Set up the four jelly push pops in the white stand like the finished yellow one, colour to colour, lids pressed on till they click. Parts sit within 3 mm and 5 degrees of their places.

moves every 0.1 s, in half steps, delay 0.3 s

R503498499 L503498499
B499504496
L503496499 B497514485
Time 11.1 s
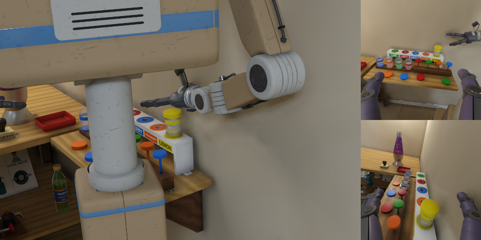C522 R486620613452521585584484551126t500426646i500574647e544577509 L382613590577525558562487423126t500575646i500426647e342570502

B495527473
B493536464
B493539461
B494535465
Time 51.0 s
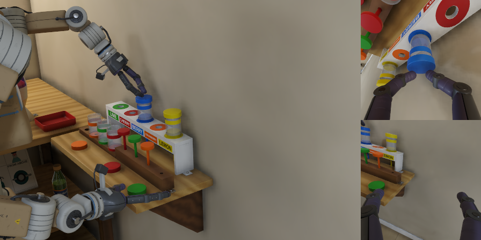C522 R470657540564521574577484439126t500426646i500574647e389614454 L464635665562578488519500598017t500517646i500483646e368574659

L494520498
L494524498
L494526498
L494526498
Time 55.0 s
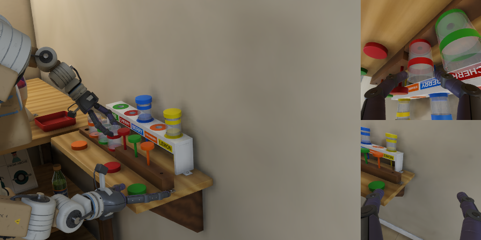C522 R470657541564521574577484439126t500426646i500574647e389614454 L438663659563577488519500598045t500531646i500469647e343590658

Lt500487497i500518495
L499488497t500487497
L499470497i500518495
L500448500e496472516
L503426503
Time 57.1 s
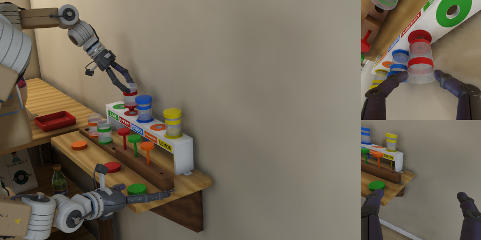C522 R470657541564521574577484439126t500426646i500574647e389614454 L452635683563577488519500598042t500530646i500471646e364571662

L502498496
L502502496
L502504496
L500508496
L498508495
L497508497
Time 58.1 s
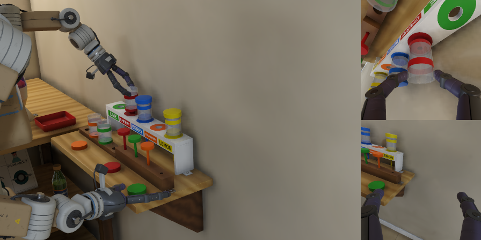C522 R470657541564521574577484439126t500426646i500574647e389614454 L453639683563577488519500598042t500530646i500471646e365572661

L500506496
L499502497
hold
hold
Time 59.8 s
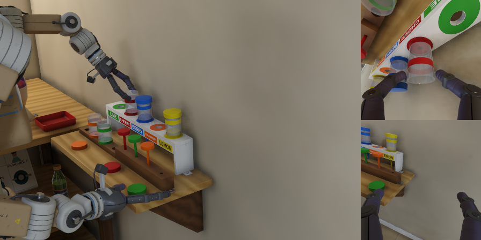C522 R470657541564521574577484439126t500426646i500574647e389614454 L453641683563577488519500598053t500535646i500466647e365573661

L489450459
L481476440
L475500423
L474520411
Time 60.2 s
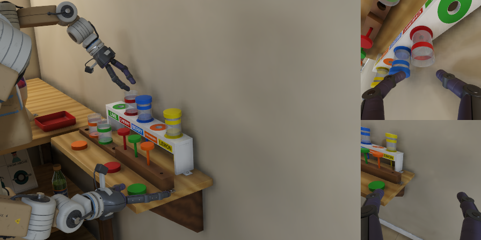C522 R470657541564521574577484439126t500426646i500574647e389614454 L452629680563577488519500598053t500535646i500465647e359570664

L480532405
L488540402
L501546408
L509554419
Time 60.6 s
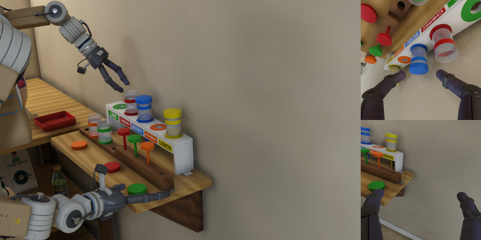C522 R470657540563521574577484439126t500426646i500574647e389614454 L447631665563577489518499598054t500535646i500465647e349576664

L507568440
L505574461
L501568481
L499558493
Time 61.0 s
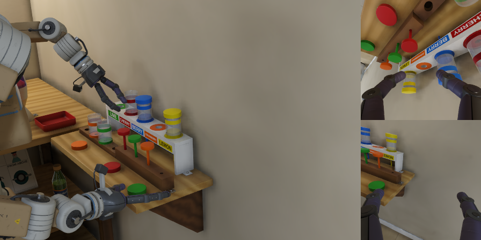C522 R470657540563521574577484439126t500426646i500574647e389614454 L448642647563577488519500598054t500535646i500465647e350585660

L497538497
L499522497
hold
hold
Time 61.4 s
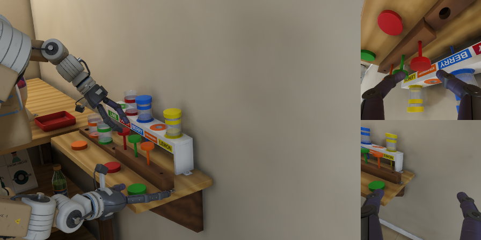C522 R470657540563521574577484439126t500426646i500574647e389614454 L448656644563577488519500598054t500535646i500465647e350591656

hold
Lt500495500i500505500
L498498499
Lt500495500i500505500
Lt500495500i500505500
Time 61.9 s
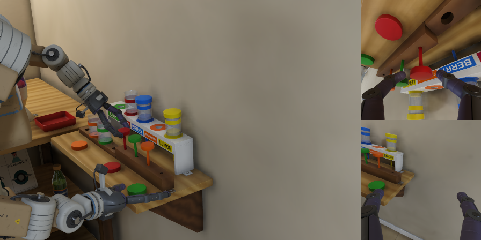C522 R470657540564521574577484439126t500426646i500574647e389614454 L448658644563577488519500598053t500535646i500465647e350591656

L499496497t500495500i500505500
Lt500495500i500505500
Lt500495500i500505500
Lt500498499i500503499
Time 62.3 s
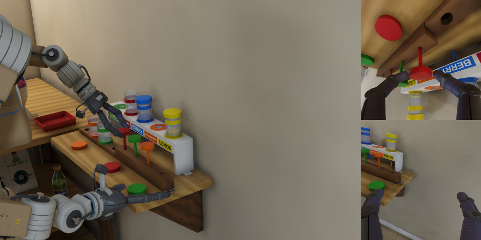C522 R470657540564521574577484439126t500426646i500574647e389614454 L448658644563577488519500598041t500529646i500471647e350591656

Lt500495498i500510497
Lt500491497i500516495
L499492497t500489497i500516495
L499474497t500489497
L500452500i500516496
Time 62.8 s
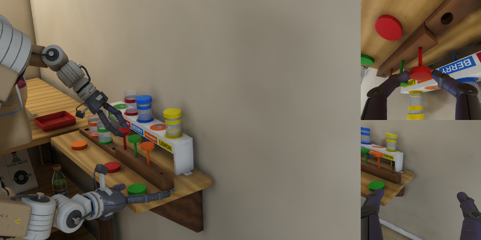C522 R470657540564521574577484439126t500426646i500574647e389614454 L448658644563577488519500598036t500526646i500474646e350591656

L500428500t500489497
L498414504
L499402517
L496400535
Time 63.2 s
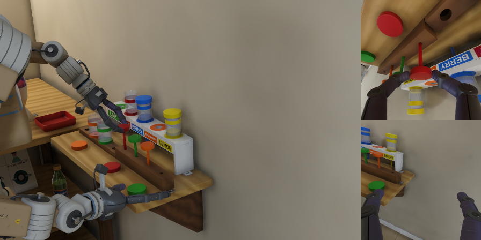C522 R470657540564521574577484439126t500426646i500574647e389614454 L448652644563577488519500598034t500526646i500475646e350588658

L495406554
L496414568
L497422576
L497430581
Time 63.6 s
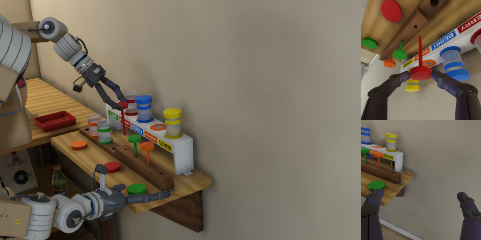C522 R470657540564521574577484439126t500426646i500574647e389614454 L448632649563577488519500598034t500526646i500475646e350578663

L503434583
L508438581
L516450571
L521468559
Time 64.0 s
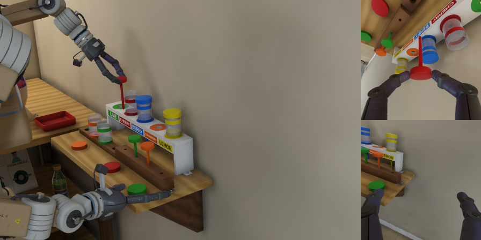C522 R470657541564521574577484439126t500426646i500574647e389614454 L447617666563577488519500598034t500526646i500475646e352568666

L523496540
L514524523
L506550511
L501568503
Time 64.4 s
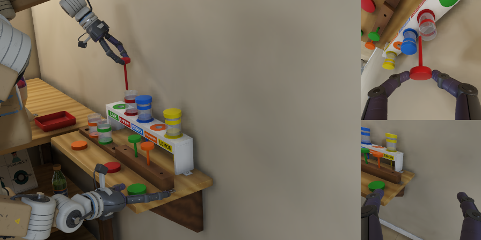C522 R470657541564521574577484438126t500426646i500574647e389614454 L451609680563577487520501598034t500526646i500475646e361560665

L499568497
L499558497
L499538497
L498524495
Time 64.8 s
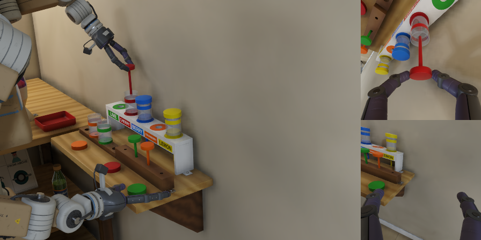C522 R470657541564521574577484439126t500426646i500574647e389614454 L452621683563577487519500598034t500526646i500475646e363566663

L498508495
hold
L499496497
hold
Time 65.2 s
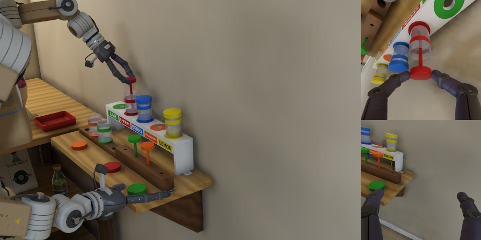C522 R470657541564521574577484439126t500426646i500574647e389614454 L452629683563577488519500598034t500526646i500475646e363569663

hold
L499500497
L499504497
L499506497
L499508497
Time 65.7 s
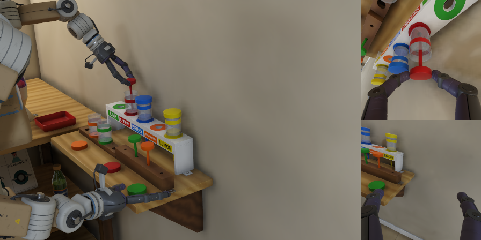C522 R470657541564521574577484439126t500426646i500574647e389614454 L452629683563577488519500598034t500526646i500475646e363569663

L499508497
L500508496
L500508496
L497510497
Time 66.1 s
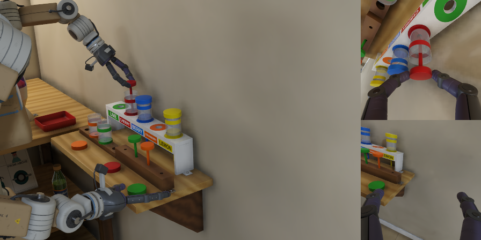C522 R470657541564521574577484439126t500426646i500574647e389614454 L452631683563577488519500598034t500526646i500475646e363570662

L497508497
L499508497
L499508497
L499508497
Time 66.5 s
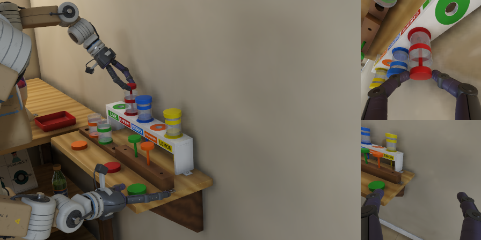C522 R470657541564521574577484439126t500426646i500574647e389614454 L452634683563577488519500598034t500526646i500475646e364571662

L500508496
L500504496
hold
hold
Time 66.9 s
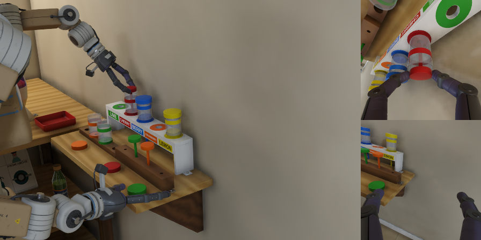C522 R470657541564521574577484439126t500426646i500574647e389614454 L452636683563577488519500598034t500526646i500475646e364572661

Lt500493498i500511497
Lt500498500i500503500
Lt500502500i500498500
Lt500504500i500496500
Lt500506500i500494500
Lt500505500i500495500
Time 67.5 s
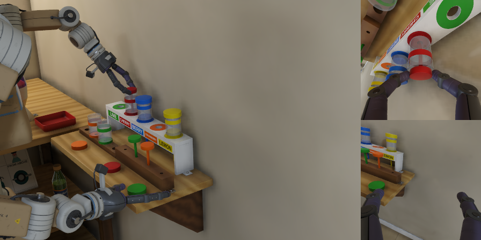C522 R470657541564521574577484439126t500426646i500574647e389614454 L452637683563577488519500598037t500527646i500474647e364572661

Lt500503500
hold
hold
hold
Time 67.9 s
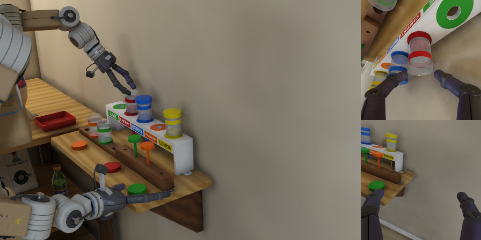C522 R470657541564521574577484439126t500426646i500574647e389614454 L452637683563577488519500598048t500532646i500468647e364572661

L494478493t500508500i500492500
L486462486500498500500t500510500i500490500
L470464468500496500500
L453478451500494500500
L440498436500492500500e411520511
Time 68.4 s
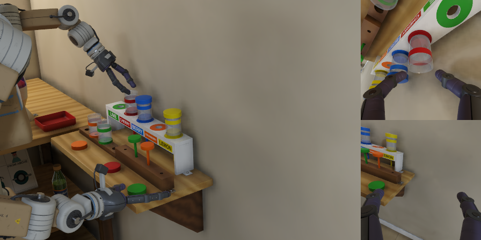C522 R470657541563521574577484439126t500426646i500574647e389614454 L451633682563577488518500598059t500538646i500463647e361572662

L436514424500492500500e410520504
L444532414498492499500e426524496
L457546409498490499500
L472556411498488499500
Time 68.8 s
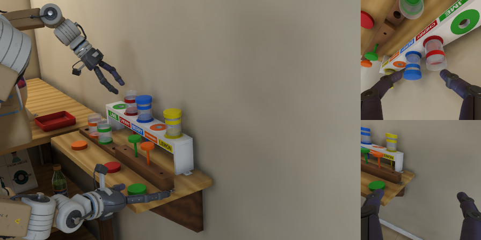C522 R470657540563521574577484439126t500426646i500574647e389614454 L440633671563577493512499599068t500542646i500458647e343575665

L485564411500488500500
L496568416500488500500
L501570418499488502500
L503572419499488502500
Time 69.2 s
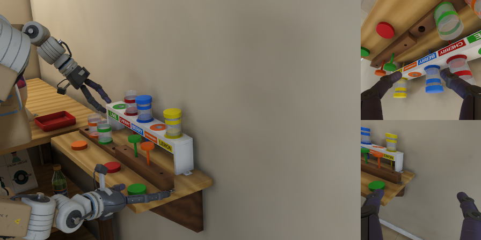C522 R470657540563521574577484439126t500426646i500574647e390614454 L434644653564577498504500600068t500542646i500458647e335583661

L506572422500490500500
L505566435501492498500
L502558447500494500500
L502544464500496500500
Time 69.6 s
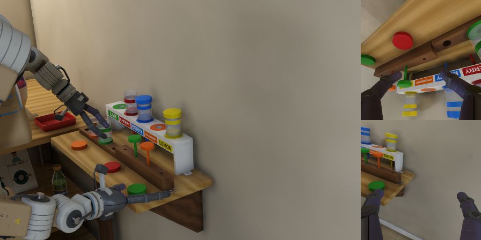C522 R470657541564521574577484439126t500426646i500574647e390614454 L435660637563578503496500600068t500542646i500458647e338595654

L501532477
L500516489503498499500
hold
hold
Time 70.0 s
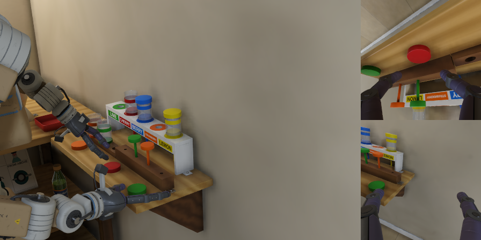C522 R470657540564521574577484439126t500426646i500574647e390614454 L436670629563578505492500600068t500542646i500458647e339603648

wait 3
L499496502
hold
L500498500
hold
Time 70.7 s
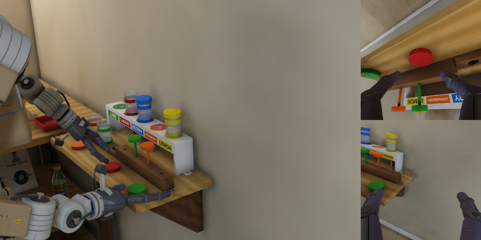C522 R470657540564521574577484439126t500426646i500574647e390614454 L435671629563578506492500600068t500542646i500458647e339603647

hold
L505514498
L513530499
L513538499
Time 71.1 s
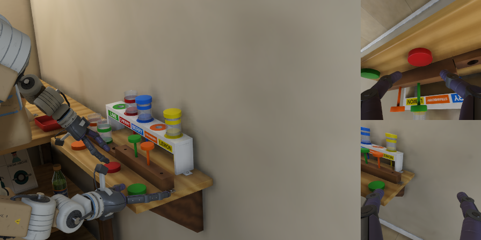C522 R470657540564521574577484439126t500426646i500574647e390614454 L436671629563578506492499600068t500542646i500458647e339603647

L510536497
L503526497
L501516498
hold
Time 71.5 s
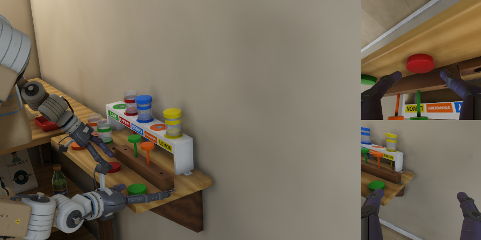C522 R470657540563521574577484439126t500426646i500574647e390614454 L438679629563578505492500600068t500542646i500458647e342606644

hold
hold
Lt500495500i500505500
hold
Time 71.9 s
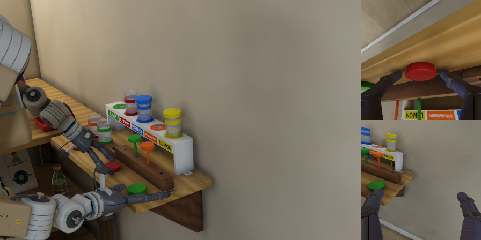C522 R470657540564521574577484439126t500426646i500574647e390614454 L438681629563578506492500600068t500542646i500458647e343607643

Lt500495500i500505500
Lt500495500i500505500
Lt500495500i500505500
Lt500495500i500505500
Lt500495500i500505500
Lt500497499i500505499
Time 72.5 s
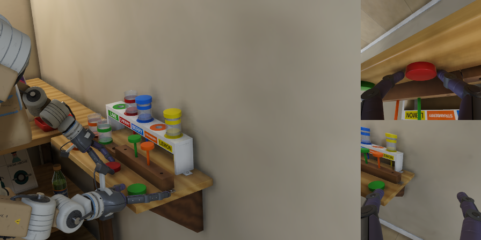C522 R470657540564521574577484439126t500426646i500574647e390614454 L438681629563578506492500600056t500536646i500464647e343607643

Lt500493498i500513497
Lt500488497i500520495
L498486499t500487497i500521495
L498466499t500486497
L499442502500502500500t500485497e498476527
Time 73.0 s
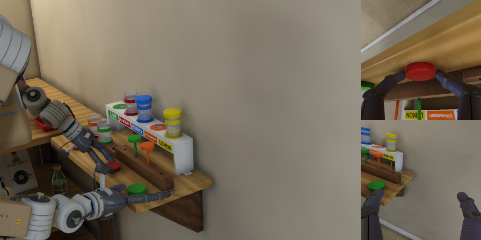C522 R470657540563521574577484439126t500426646i500574647e390614454 L438681629563578506492500600050t500533646i500467646e343607643

L498422504500504500500
L498404510500508500500
L496396520500510500500
L494398536499510502500
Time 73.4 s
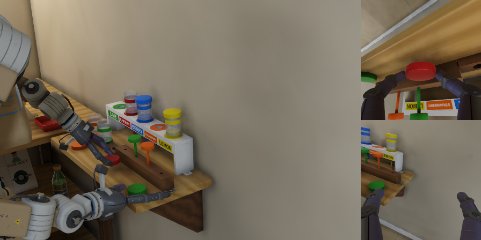C522 R470657540564521574577484439126t500426646i500574647e390614454 L438671629563577505493499600049t500533646i500467646e342603648

L491404555499512502500
L493418569499512502500
L501430582500512500500
L510438591500512500500
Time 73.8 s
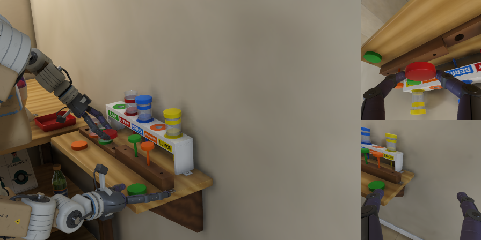C522 R470657540564521574577484439126t500426646i500574647e390614454 L437651637563578500500499600049t500533646i500467646e340592657

L521444595500514500500
L533450594499512502500
L540456592500510500500
L544462587500510500500
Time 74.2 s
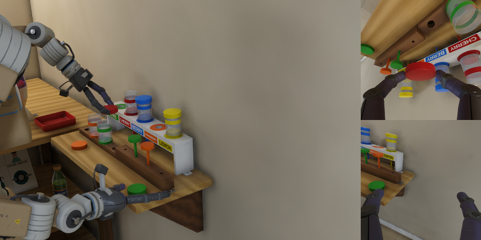C522 R470657541564521574577484439126t500426646i500574647e390614454 L439638655563577495509499600049t500533646i500467646e341581662

L543468585500508500500
L539482574502506501500
L530502558502504501500
L517516537
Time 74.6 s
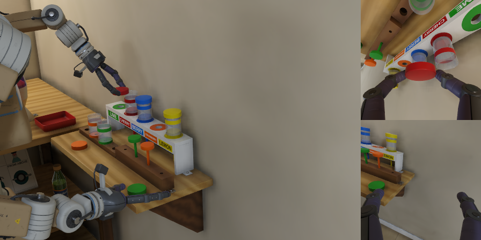C522 R470657541564521574577484438126t500426646i500574647e389614454 L448630674562577489517501599049t500533646i500467646e354574664

L508520518
L500516504
L498506499503500499500
hold
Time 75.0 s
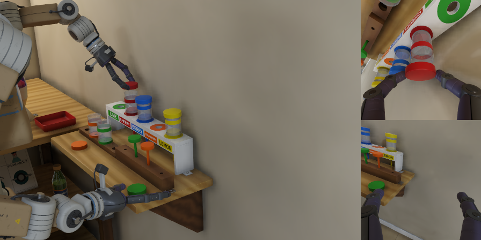C522 R470657541564521574577484438126t500426646i500574647e389614454 L452633683562578487519501598049t500533646i500467646e365570662

hold
hold
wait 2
L498496495
hold
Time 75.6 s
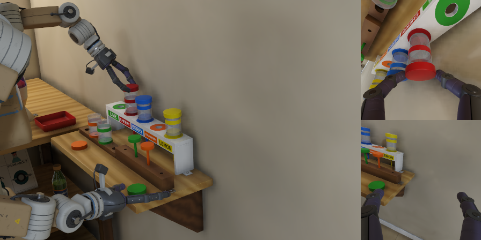C522 R470657541564521574577484439126t500426646i500574647e389614454 L452634683562577488519500598049t500533646i500467646e365571661

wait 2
L499498497
L500500496
L500504496
L500508496
L499508497
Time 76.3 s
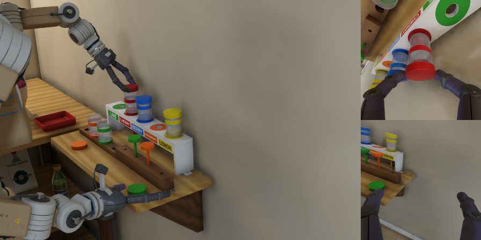C522 R470657541564521574577484439126t500426646i500574647e389614454 L452634683562577488519500598049t500533646i500467646e364571661

L499508497
L499508497
L498510495
hold
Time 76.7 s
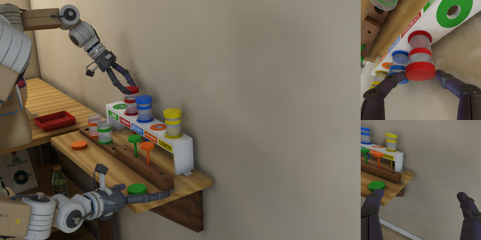C522 R470657541564521574577484439126t500426646i500574647e389614454 L452636683562577488519500598049t500533646i500467646e365572661

hold
hold
L499498497
Lt500491498i500513497
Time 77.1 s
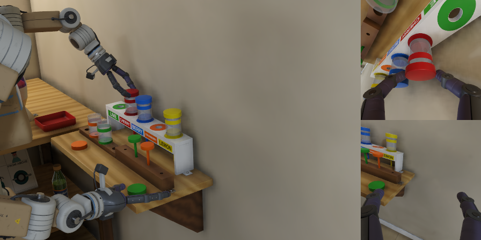C522 R470657540564521574577484439126t500426646i500574647e389614454 L452638683562577488519500598049t500533646i500467646e365573661

Lt500498500i500503500
Lt500502500i500499500
Lt500504500i500497500
Lt500505500i500496500
L499496497
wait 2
L499492497i500499500
L499482497
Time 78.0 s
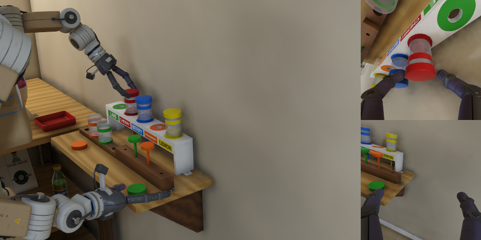C522 R470657541564521574577484439126t500426646i500574647e389614454 L452639683562577488519500598059t500538646i500463647e365573661

L498472495
L494474493
L493482495
hold
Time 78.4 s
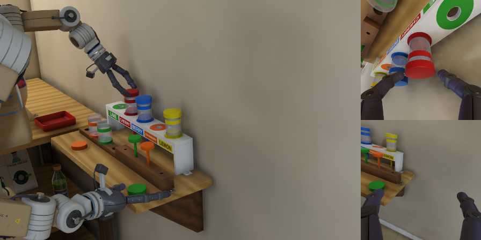C522 R470657541564521574577484439126t500426646i500574647e389614454 L452636683562578488519500598060t500538646i500462647e364572661

hold
hold
Lt500492500i500508500
Lt500488500i500512500
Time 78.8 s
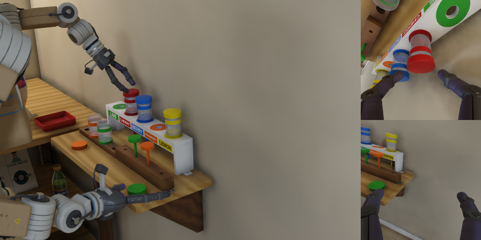C522 R470657541564521574577484439126t500426646i500574647e389614454 L452634683562577488519500598060t500538646i500462647e363572662

Lt500488500i500512500
Lt500488500i500512500
Lt500489500i500512500
Lt500496499i500505499
Lt500499500i500502500
